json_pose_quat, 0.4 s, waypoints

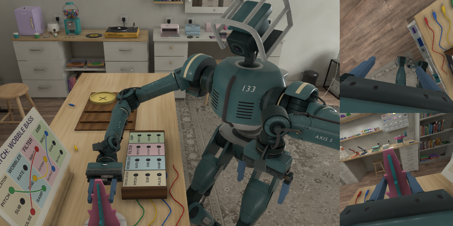R 655 -87 143, 68 70 -20, 72 -70 0, 52. L 377 268 234, 0 0 -100, 0 -100 0, 110. Base. Camera 979 487 787, -64 -59 -49, -69 73 2
{"right": {"position": [0.655, -0.087, 0.143], "rotation": [0.245, -0.711, -0.303, -0.585], "gripper": 0.052}, "left": {"position": [0.377, 0.268, 0.234], "rotation": [0.000, -1.000, 0.000, 0.000], "gripper": 0.110}, "base": [0.000, 0.000, 0.000]}

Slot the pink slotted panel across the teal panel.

{"right": {"position": [0.655, -0.087, 0.131], "rotation": [0.245, -0.713, -0.304, -0.583], "gripper": 0.043}}
